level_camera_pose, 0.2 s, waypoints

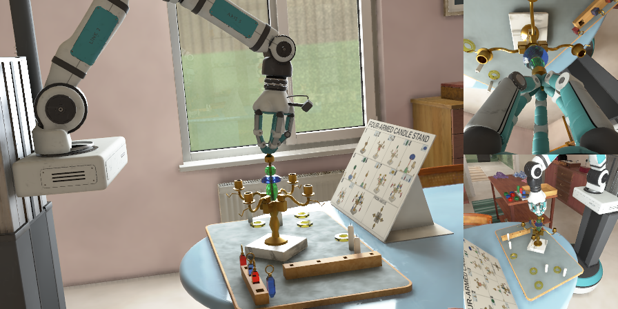R 77 248 1479, -17 98 -6, -98 -17 0, 3, tips 0 -7 146, 8 -1 146, 5 10 147, -6 9 148, -9 -1 148. Base. Camera 543, -2 17 99, 100 9 0
R519562620483598494402483500003t500500500i500500500m500500500r500500500l500500500 B500500500

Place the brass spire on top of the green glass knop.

R519564620483598494402482500000t498508495i485504490m492488492r509489492l512505492
